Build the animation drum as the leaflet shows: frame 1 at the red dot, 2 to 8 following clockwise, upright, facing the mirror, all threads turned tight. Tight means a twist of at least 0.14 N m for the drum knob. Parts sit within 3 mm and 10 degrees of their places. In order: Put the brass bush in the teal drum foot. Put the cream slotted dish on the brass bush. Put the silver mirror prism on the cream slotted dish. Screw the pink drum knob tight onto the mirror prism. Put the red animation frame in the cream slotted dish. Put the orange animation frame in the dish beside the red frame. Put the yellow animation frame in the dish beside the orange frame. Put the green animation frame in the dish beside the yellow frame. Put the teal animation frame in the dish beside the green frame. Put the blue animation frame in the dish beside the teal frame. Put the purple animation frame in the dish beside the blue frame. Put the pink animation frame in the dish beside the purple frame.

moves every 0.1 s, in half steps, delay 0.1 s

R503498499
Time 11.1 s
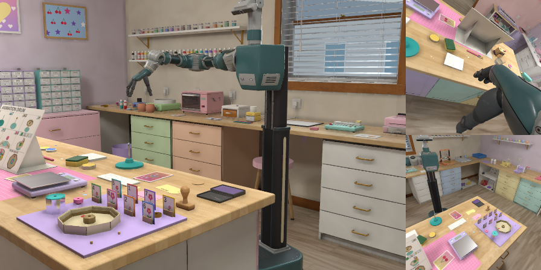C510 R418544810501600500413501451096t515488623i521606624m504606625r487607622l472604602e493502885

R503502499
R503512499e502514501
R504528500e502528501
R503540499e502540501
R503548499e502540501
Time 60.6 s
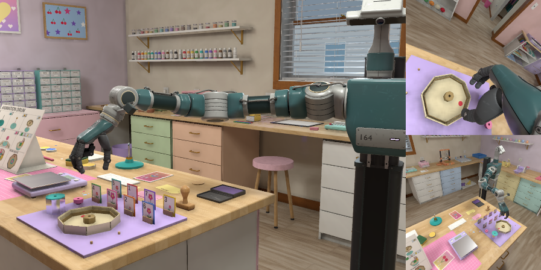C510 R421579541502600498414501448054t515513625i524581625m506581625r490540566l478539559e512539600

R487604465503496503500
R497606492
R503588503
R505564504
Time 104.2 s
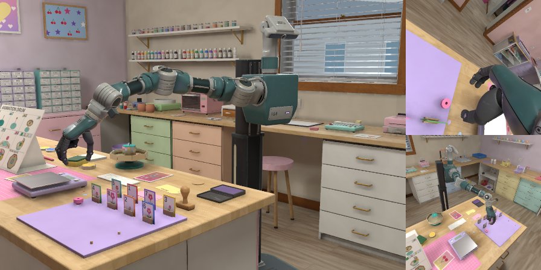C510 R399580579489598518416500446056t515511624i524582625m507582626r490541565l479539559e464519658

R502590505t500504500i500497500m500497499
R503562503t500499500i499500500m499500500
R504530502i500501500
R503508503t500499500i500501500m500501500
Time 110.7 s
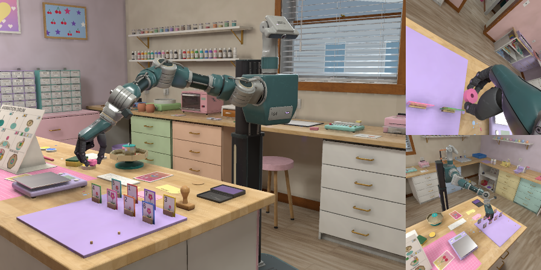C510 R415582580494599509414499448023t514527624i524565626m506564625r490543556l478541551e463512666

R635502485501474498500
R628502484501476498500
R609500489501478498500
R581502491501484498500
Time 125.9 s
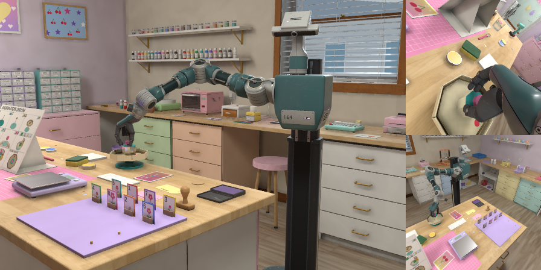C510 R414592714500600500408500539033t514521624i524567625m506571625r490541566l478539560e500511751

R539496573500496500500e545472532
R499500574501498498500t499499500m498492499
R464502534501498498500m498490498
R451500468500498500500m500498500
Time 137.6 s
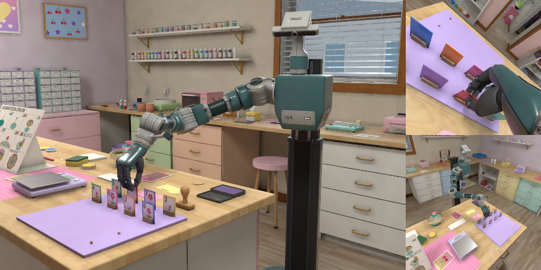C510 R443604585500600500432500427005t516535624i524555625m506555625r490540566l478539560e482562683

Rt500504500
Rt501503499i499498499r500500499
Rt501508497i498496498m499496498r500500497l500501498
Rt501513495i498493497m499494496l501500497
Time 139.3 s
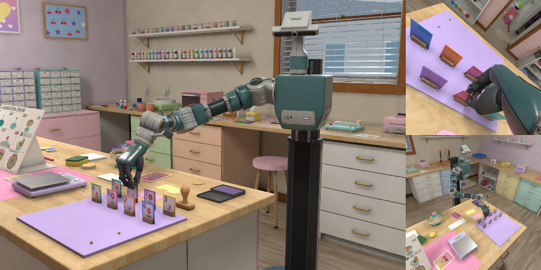C510 R443602585500600500432500427000t515538624i524551625m506551625r490542557l478542551e482562683

R504400502
R502386514
R500386538
R498412572501502503500
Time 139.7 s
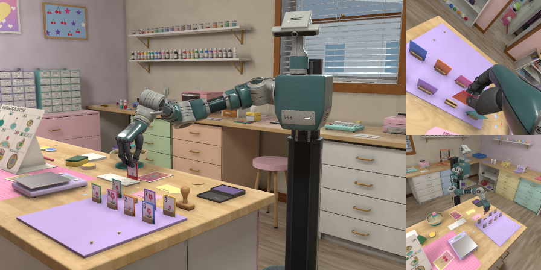C510 R443582586500600500432500427000t515539624i524551625m506551625r490543556l478542551e480556682

R495450606503504503500e487470595
R494484627503504503500e493470625
R493496634503502503500
R494500632501502503500
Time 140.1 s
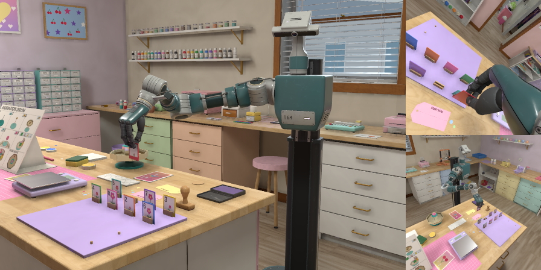C510 R441573608497600501430499429000t515539624i524551625m506551625r490543556l478542551e478549700

R495500630501502503500
R494500632503502503500
R496498633504502502500
R496498633504504502500
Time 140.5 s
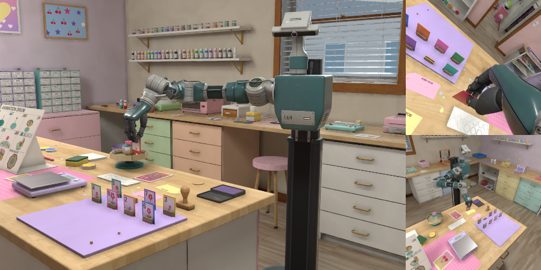C510 R439573636494600502429497430000t515539624i524551625m506551625r490543556l478542551e483535728

R494498632501504503500
R492500631501502503500e577410577
R492500633501502503500
R494498632503504503500
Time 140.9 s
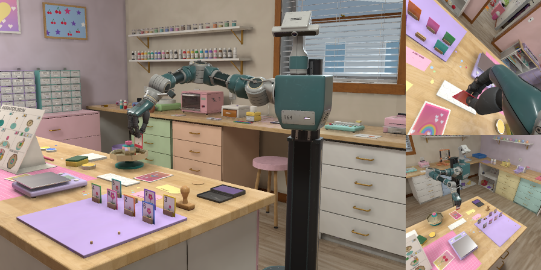C510 R437573663493600503428497431000t515539624i524551625m506551625r490543556l478542551e497513748

R493498634503504503500
R494498632503504503500
R492500631
R492500631503502503500
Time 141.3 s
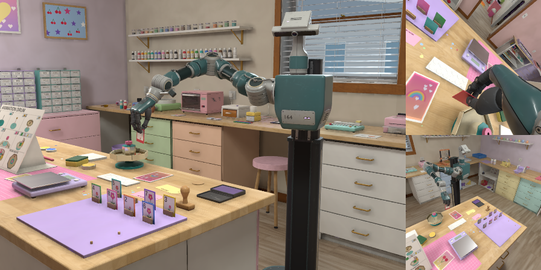C510 R435573691490599504426495433000t515539624i524551625m506551625r490543556l478542551e513503759

R492500631503502503500
R494500627503504503500
R494502618
R495508597502502501500
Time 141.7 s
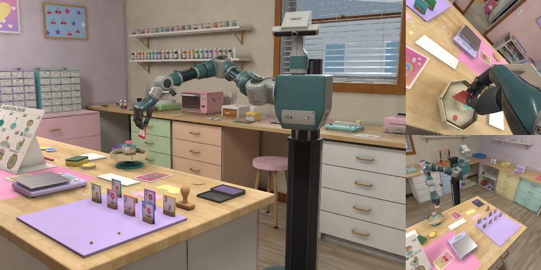C510 R433573715488599505425494434000t515539624i524551625m506551625r490543556l478542551e526506768

R497516565502502501500
R499518535
hold
R500502500502500501500
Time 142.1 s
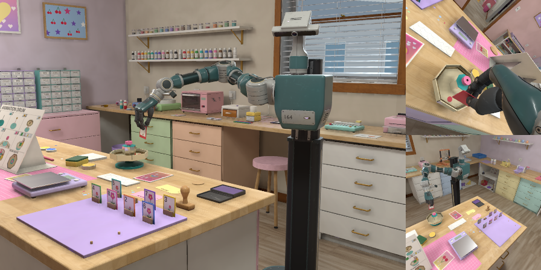C510 R432576730487599506424494435000t515539624i524551625m506551625r490543556l478542551e531512773

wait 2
R502498496
hold
R501498494
hold
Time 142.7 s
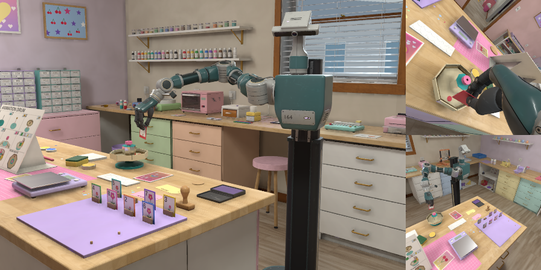C510 R432576731487599506424494435000t515539624i524551625m506551625r490543556l478542551e531512773

hold
hold
R502520496
R500542496503502499500
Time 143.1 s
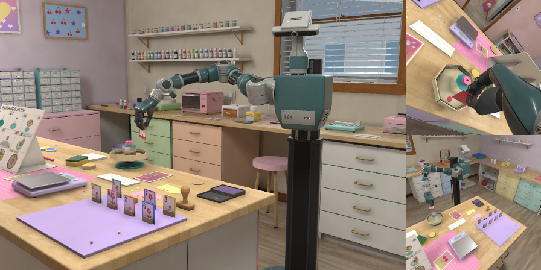C510 R432576730487599506424494435000t515539624i524551625m506551625r490543556l478542551e531512772

R501552494503502497500
R501548494
R502538496503500499500
R501526498
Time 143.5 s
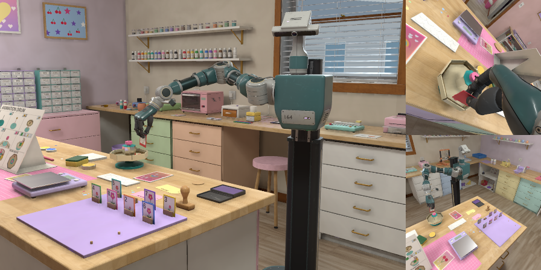C510 R432587730488599508423496436000t515539624i524551625m506551625r490543556l478542551e528513772

R503518499
R504516500
R504514500
R503514499
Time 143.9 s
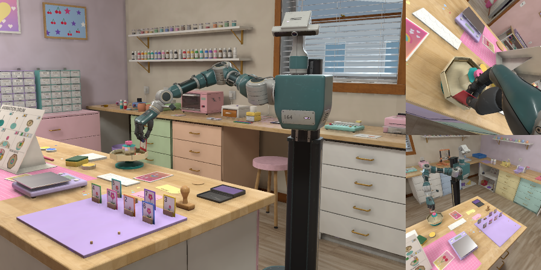C510 R432591730488599509423497436000t515539624i524551625m506551625r490543556l478542551e527514771

R502508496500502500500
R503504493500504500500
R506500492500504500500
R506500492500504500500
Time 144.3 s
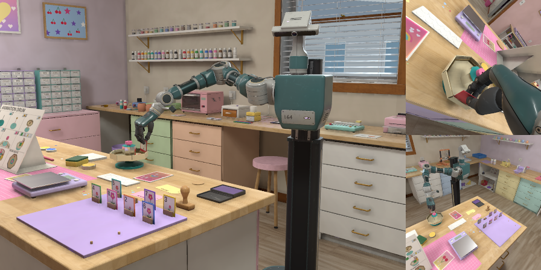C510 R432592730489599509423497437000t515539624i524551625m506551625r490543556l478542551e527514771

R502500496496504498500
R499502502494502495500
R496504505491500491500
R495506506489500490500
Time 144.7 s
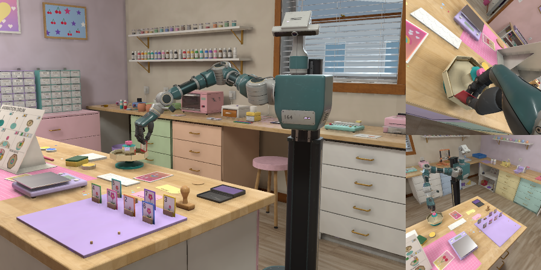C510 R433593730491599506421497439000t515539624i524551625m506551625r490543556l478542551e526515771

R496506505489500490500
R496506505490496493500
R490504511495480496500
R483502518499462497500
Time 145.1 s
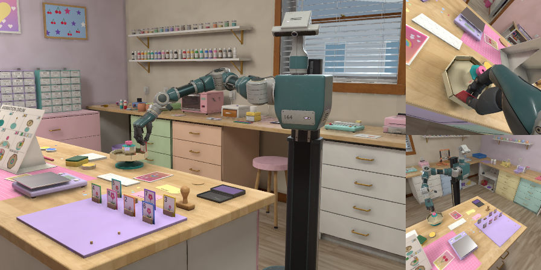C510 R431594731497600498422497437000t515539624i524551625m506551625r490543556l478542551e526522772

R477500520500450500500t500513495i498495498
R476500520500448500500
R475500517502448501500
R474500512502452501500
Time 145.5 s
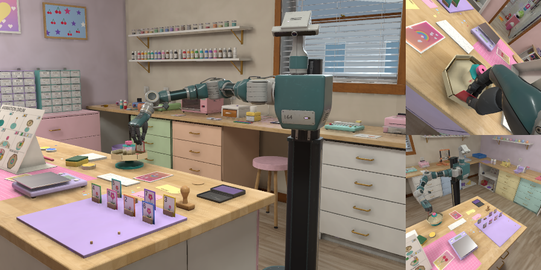C510 R427594735498600497444497417000t515539624i523551625m506551625r490543556l478542551e519534770

R484500506500468500500
hold
R503498499
hold
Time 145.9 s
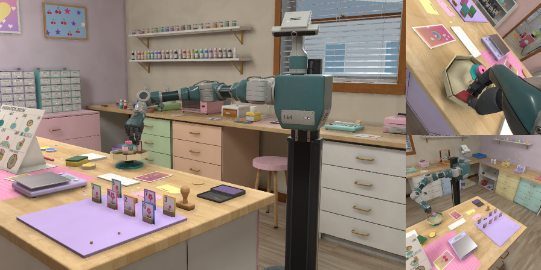C510 R423594736499600496465496406000t514539624i523551625m506551625r490543556l478542551e511537764

hold
R501500498
Rt500506498i500497499m500497498
R501498498t500499500i500500501m500499500
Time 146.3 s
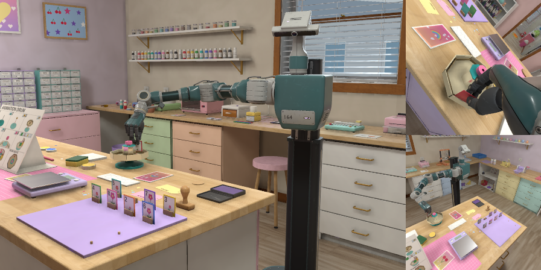C510 R423594737499600497465496406000t514539624i523551625m506551625r490543556l478542551e511537764

Ri500501500m500501500
Rt500499500i500502500m500502500
R503498497t500499500i500503500m500503500
Rt500498500i500504500m500503500
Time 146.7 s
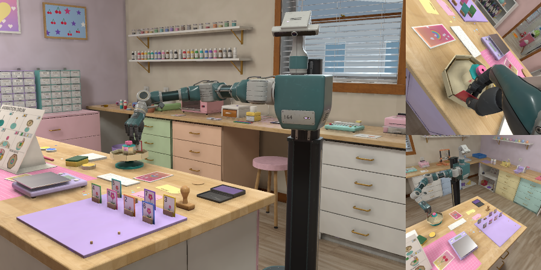C510 R423594737499600497465496406001t515537624i523552626m507553625r490543556l478542551e511537764

Rt500491500i500510500m500510500r500500503l500499503
R501496498t500489500i500512499m500513500r500499504
R501486498t500492500i500511500r500498507l501498506
R503468497i500506500l500499504
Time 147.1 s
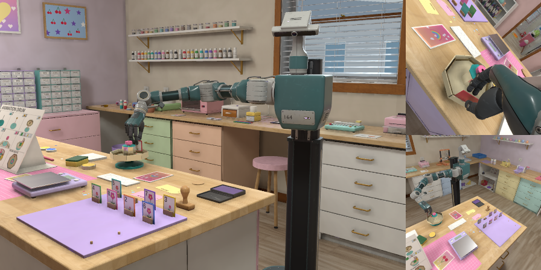C510 R423594737499600497465496406021t514528624i523563625m507564625r490542559l478541553e511537764

R504444491r500500503l500500503
R505420480r500500502l500500502
R508424449500502500500r500500502
R512452407502506501500
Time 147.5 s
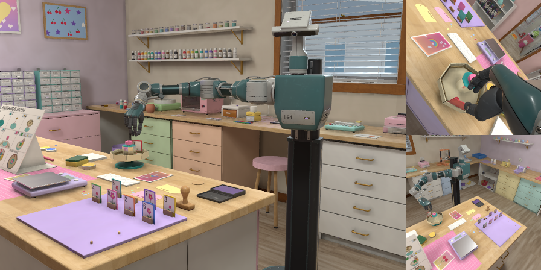C510 R424583735499600497465496406026t514526624i524567625m507567625r490541563l478540557e511533765

R515480377503508499500r500500502l500500501
R516494366501508498500r500499501
R516498364498508499500
R518498365499508502500l501499501
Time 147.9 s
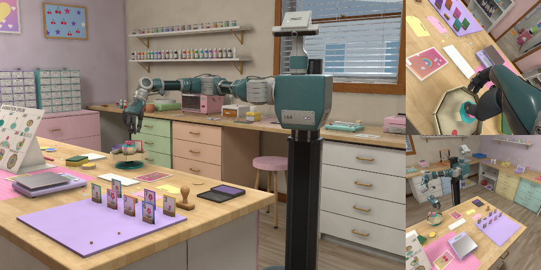C510 R426577713499600498460498408026t514526624i524567625m507567625r490541566l478540559e511529764

R517498367500508500500
R517498367500508500500
R517500367500510500500
R518498365500510500500
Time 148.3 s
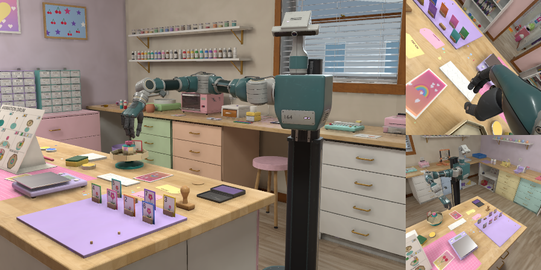C510 R429577686499600499455498411026t514526624i524567625m507567625r490540566l479539560e504527758

R518498365498508499500
R517498367498508499500
R518498370499508502500
R518498370499508502500
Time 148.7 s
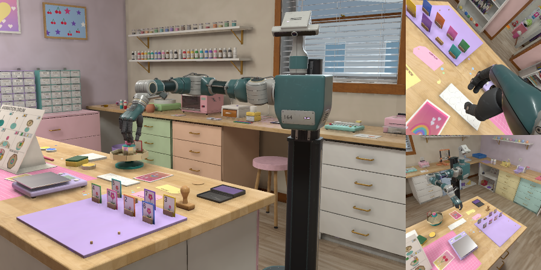C510 R433577655500600499449499414026t514526624i524567625m507567625r490540566l479539560e493528746

R519498368500508500500
R518498370500510500500
R518498370500510500500
R518496370500508500500e465520389
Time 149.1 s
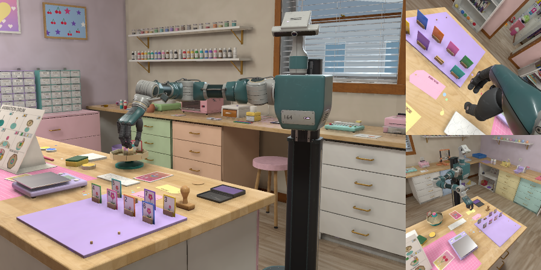C510 R436577627500600499444499417026t514526624i524567625m507567625r490540566l479539560e482534727

R518498370500508500500
R518496370499508502500
R518500370499508502500
R518498370499508502500
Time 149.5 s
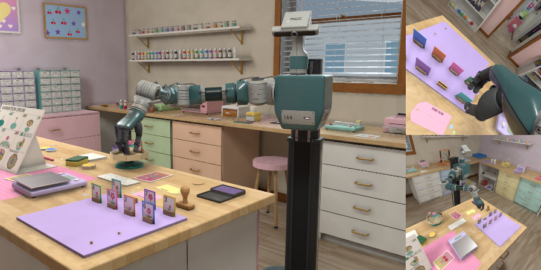C510 R440577600500600499439500421026t514526624i524567625m507567625r490540566l479539560e477538703

R518498370500510500500
R518498370500510500500
R518506371499508502500
R518520376499508502500e549498366
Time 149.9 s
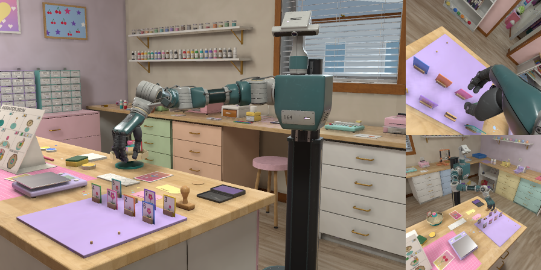C510 R443577572501600500434501425026t514526624i524567625m507567625r490540566l479539560e479539675

R515546401499506502500e549506388
R509578442499504502500
R503592479
R499582497
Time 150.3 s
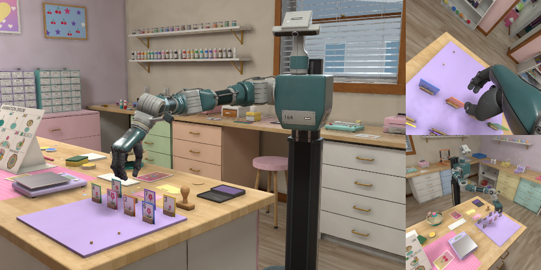C510 R446586555501600500432501427026t514526624i524567625m507567625r490540566l479539560e488541653

R501550503
R503522503
hold
hold
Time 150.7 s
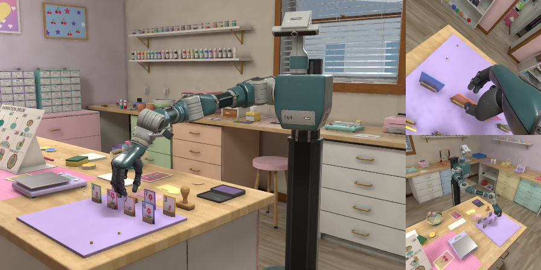C510 R445598554500600500431500427026t514526624i524567625m507567625r490540566l479539560e489546652

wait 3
R505498504
R504498506
hold
hold
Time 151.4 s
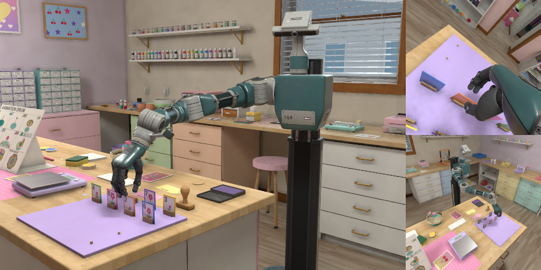C510 R446598555500600500431500427026t514526624i524567625m507567625r490540566l479539560e489547652

hold
R504506502t501502500i500496500m500496500
R504516502t501504500i500495500m500495500
R504522502i500495500m500495500
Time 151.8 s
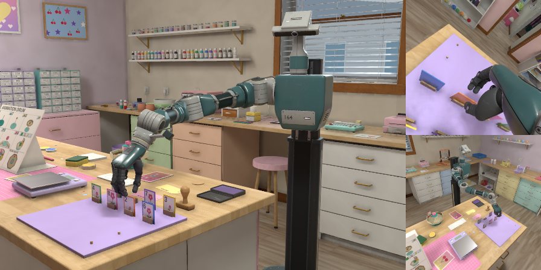C510 R445599555500600500431500427024t515527624i524566626m507566625r490540566l479539560e489547653

R504520502t500503501i500495500m500495500
R504516502t500503501i500495500m500495500
R504510502t500503500i500494500m500495500
R504504502t500506500i500494500m500494500
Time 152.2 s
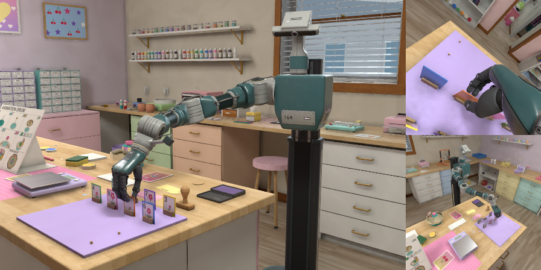C510 R445603555500600500431500427015t515531625i524560626m507560626r490540566l479539560e490549652

R504500502t500506500i500494500m500494500
Ri500494500m500494500
Rt500506500m500495500
R504496502t500506500
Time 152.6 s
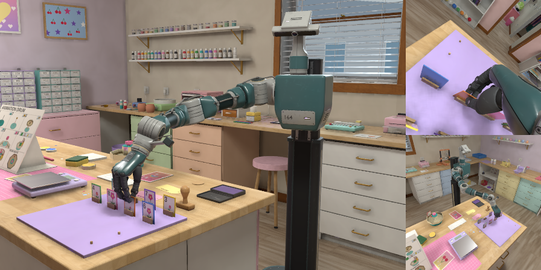C510 R445604555500600500431500427001t515537625i524553626m507553626r490540566l479539560e490549652

R504488502t500505499i499497499m499498499
R504466502t501510496i499494498m499495497r500501498l500500498
R502438501t501514493i498492496m499493495r500500497
R501406503t501515494m499493496l501500497e492452498
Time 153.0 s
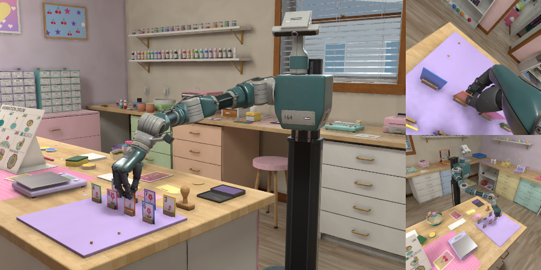C510 R446601555500600500431500427000t515538625i524552626m506552626r490540566l479539559e489548653

R503384508t501516494i498492497m499492496r500500497e489444504
R503384537502502501500r500500497l501501497
R501404573502504501500r500500497
R495442610502506501500t502516495i497492497r500500497l500500498
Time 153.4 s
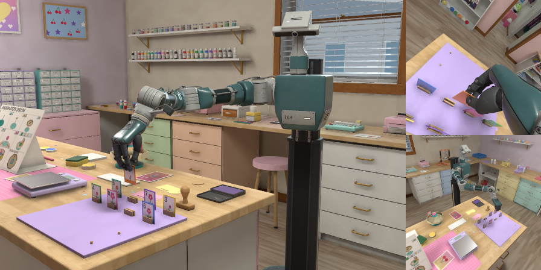C510 R445578559499600500431500428000t515539624i525550626m506551625r490540561l479540555e486538656

R494476632501508503500r500500497l500500498
R494498641503510503500
R496502641504510502500e479498631
R497500640504508502500r500501498l500501498e490492627
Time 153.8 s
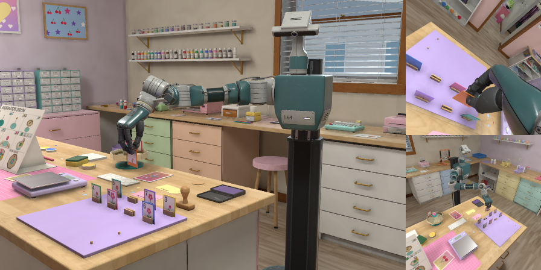C510 R443573586497600501426498432000t515539625i524551626m506551625r491540558l479540553e478537681

R496500641504508502500e500490628
R496502641504510502500
R496502641504510502500r499501499l500501499
R494502641504510502500
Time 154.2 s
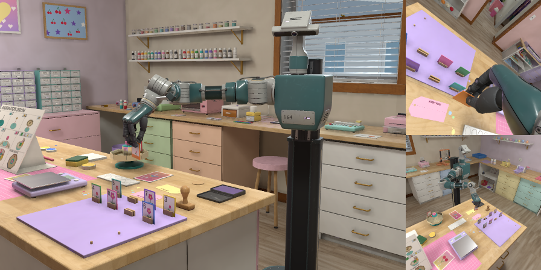C510 R442573615495600503422498437000t515539625i524551626m506551625r491541557l479541551e477535708

R494500641502508501500
R494498641502508501500r500502500
R496498641503510503500
R495500639503510503500e566480605
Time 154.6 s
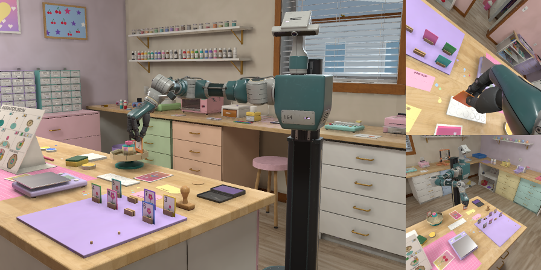C510 R440573644494600504418497442000t515539625i524551626m506551625r490542556l478542551e485532734

R495500639504510502500
R495498639504508502500
R495500639503508503500
R495500639503510503500
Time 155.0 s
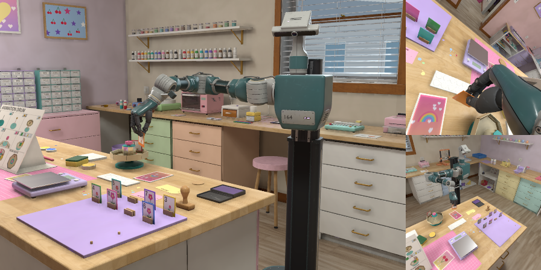C510 R438573669492600506415497447000t515539625i524551626m506551625r490543556l478542551e500527755

R495498639504510502500e585490564
R493498638504510502500e586496557
R493500635501508503500e580498546
R494500632501508503500e572498535
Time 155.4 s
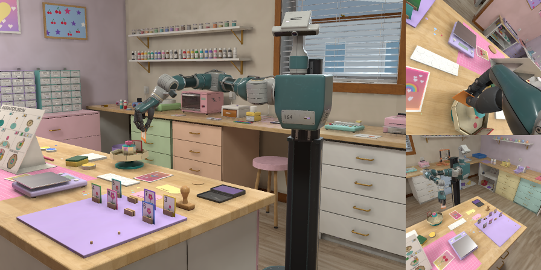C510 R437573698491599508412496453000t515539625i524551626m506551625r490543556l478542551e518524769

R496502619503508503500e564506529
R496510589503506503500e541504517
R499520555502504501500e521504507
R500516524e507506503
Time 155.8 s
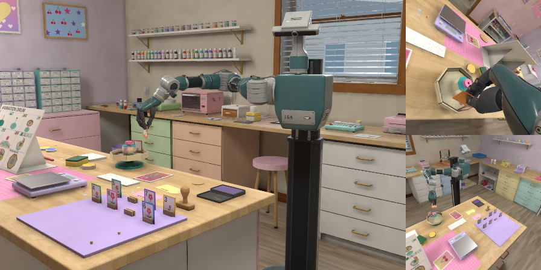C510 R435575724489599510410494458000t515539625i524551626m506551625r490543556l478542551e532525775

hold
hold
hold
hold
hold
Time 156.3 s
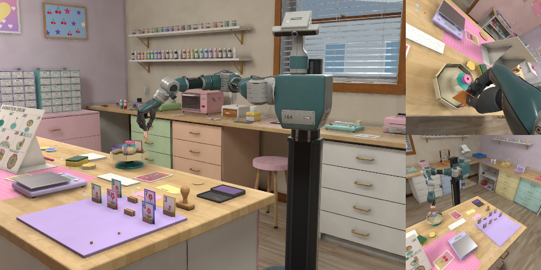C510 R435576726489599510409494458000t515539625i524551626m506551625r490543556l478542551e533525776

R500498496
R499500493
hold
R500500496
hold
